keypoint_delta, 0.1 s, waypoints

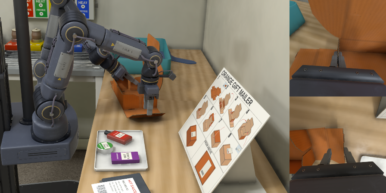R 34 620 1428, -2 99 11, 24 11 -96, 41. L -24 629 1771, 77 61 19, 24 0 -97, 2. Base. Camera 677, 1 37 93, 100 -3 0

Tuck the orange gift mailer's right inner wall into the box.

R496476505489476543487500557 L501507501497502502500502494 B500501500
